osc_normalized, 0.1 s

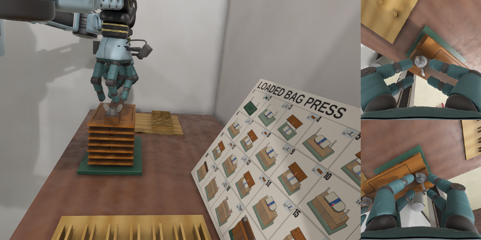R 415 7 200, 0 0 -100, -35 -94 0, 25, tips 18 -21 131, 19 20 131, -19 20 131, -19 -20 131. L 400 201 177, 0 0 -100, 64 -77 0, 24, tips 19 20 109, 19 -20 109, -19 -21 109, -19 20 109. Base. Camera 517 -639 333, 10 96 -27, 99 -7 10

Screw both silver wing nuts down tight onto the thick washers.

[-0.001, 0.000, -0.034, 0.000, 0.000, 0.000, 0.72, 0.000, 0.000, 0.000, 0.000, 0.000, 0.000, 0.000, 0.000, 0.000, 0.000, 0.000, 0.000, 0.000, -0.001, -0.036, 0.000, 0.000, 0.000, 0.74, 0.000, 0.000, 0.000, 0.000, 0.000, 0.000, 0.000, 0.000, 0.000, 0.000, 0.000, 0.000, 0.000, 0.000, 0.000]
